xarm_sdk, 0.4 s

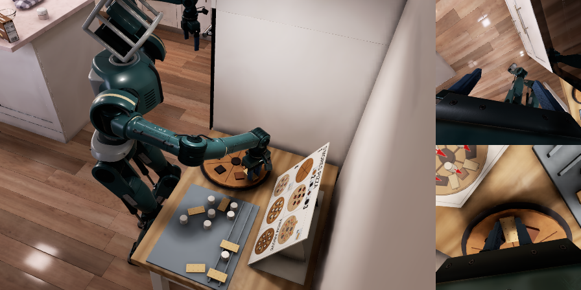R 553 -175 36, -1 0 -100, -74 -68 1, 30. L 221 443 264, 1 0 -100, 52 -85 0, 110. Base. Camera 459 -1181 1176, -4 71 -70, 100 8 3
right.set_servo_cartesian([552.8, -175.4, 36.5, 179.5, 0.5, -47.4])
right.set_gripper_position(228)
left.set_servo_cartesian([221.0, 443.4, 264.4, 179.9, -0.4, 31.6])
left.set_gripper_position(850)
base.move(0.0, 0.0, 0.0)

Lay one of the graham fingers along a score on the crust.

right.set_servo_cartesian([549.6, -171.0, 29.9, 179.6, 0.4, -47.3])
right.set_gripper_position(347)
left.set_servo_cartesian([220.5, 443.7, 264.4, 179.9, -0.4, 31.6])
base.move(-0.1, -0.2, 0.0)
